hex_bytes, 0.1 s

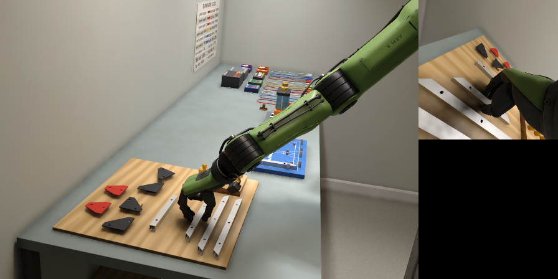R 12 565 934, 7 98 19, -97 2 26, 19, tips 15 30 125, 24 64 125, 7 65 125, -10 40 66. Base. Camera 592, 3 36 93, 100 -7 0

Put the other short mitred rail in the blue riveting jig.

7FE80680280A8047FDCC3800800800800800800800800800800800800800800800
